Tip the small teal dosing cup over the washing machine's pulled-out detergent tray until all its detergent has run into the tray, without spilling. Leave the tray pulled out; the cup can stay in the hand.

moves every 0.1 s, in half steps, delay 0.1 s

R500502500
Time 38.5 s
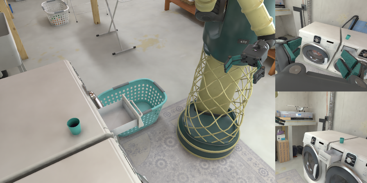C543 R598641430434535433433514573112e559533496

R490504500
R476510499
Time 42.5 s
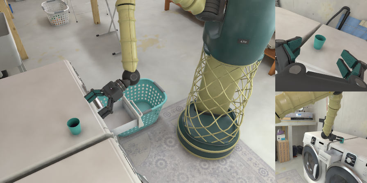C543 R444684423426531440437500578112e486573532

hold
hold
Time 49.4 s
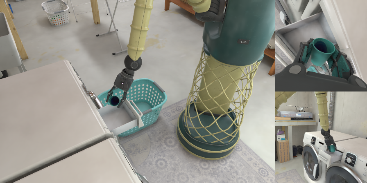C543 R465704454458586470410466528052e520547510

R490500498520470502500
R491502496520468504500
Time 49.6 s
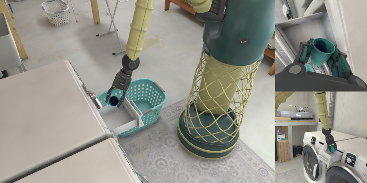C543 R463704454461588472408464515052e523546506

R493502495517468505500
R491500494515468505500
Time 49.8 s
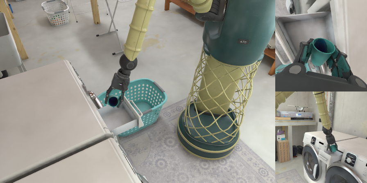C543 R462704454463589474407462501052e526547503

R493500497515468507500
R493500495515468509500
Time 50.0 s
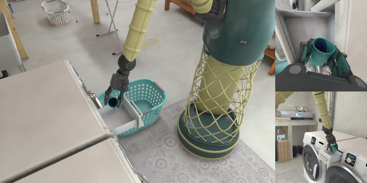C543 R461704453465590475409461488052e526547502

R493500493512466510500
R496500491512466510500
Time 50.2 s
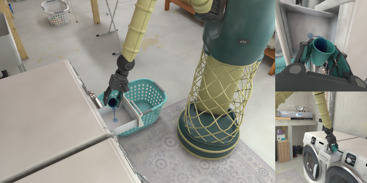C543 R460704453465590476412459475052e527548501

R495502493512468512500
R495502493512468512500
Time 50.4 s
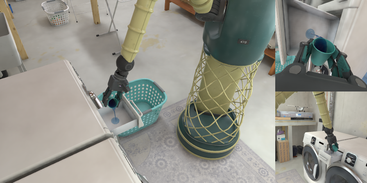C543 R460704452464590475418457462052e526548500

R498500491510468514500
R498498491509468516500
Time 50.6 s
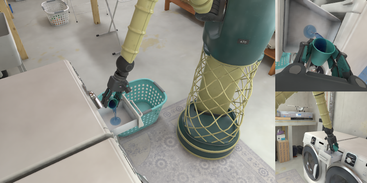C543 R459705451463589475426455450052e527549499

R500500492509468518500
R500500490509470518500
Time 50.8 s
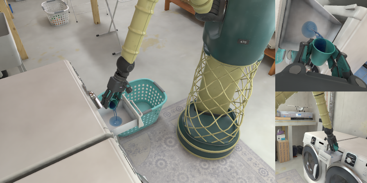C543 R458704450461588473435453440052e527549499

R502500490506470520500e518500481
R501500492506470522500e523502476
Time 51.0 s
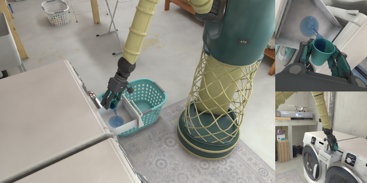C543 R458704449458586471445451432052e528549498

R503500493506474523500e528504471
R506498491505476525500e535506466
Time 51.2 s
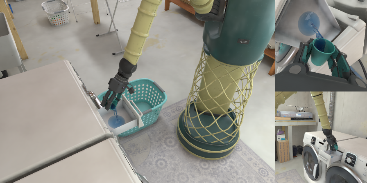C543 R458704448455584468458449425052e530550495

R506498491505476527500e545510458
R507498493503478529500e550516450
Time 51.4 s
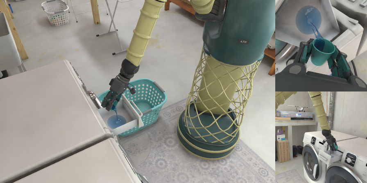C543 R459704447451580465470447421052e533551491

R509498496502480531500e557522444
R509498494502480531500e563530437
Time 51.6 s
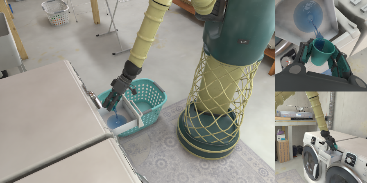C543 R459704446446575462482446418052e538553486

R511498494502482533500
R511496494502482533500
